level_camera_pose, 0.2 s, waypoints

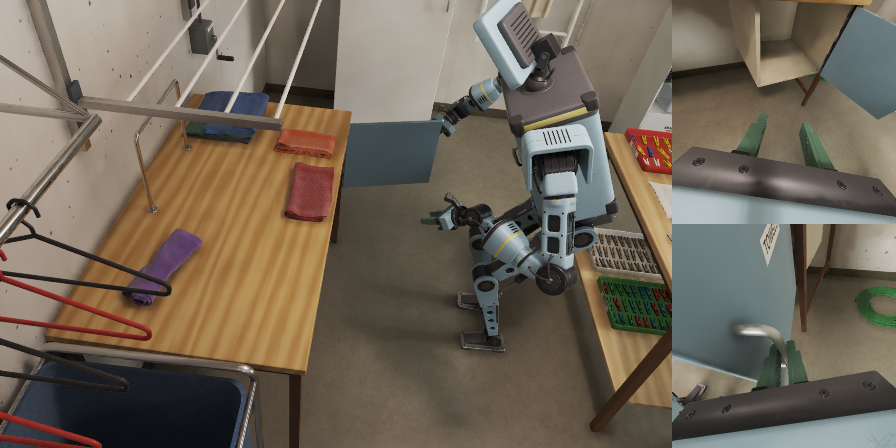R 505 1370 2047, -71 62 -33, -43 0 90, 10. L 409 1263 1391, -61 58 54, 67 2 75, 46. Base. Camera 1994, 4 69 73, 100 -6 0
R626843762429562467457500590010 L602816598439558554567502575046 B500500500

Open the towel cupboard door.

R625843761429562466457501590024 B500500501
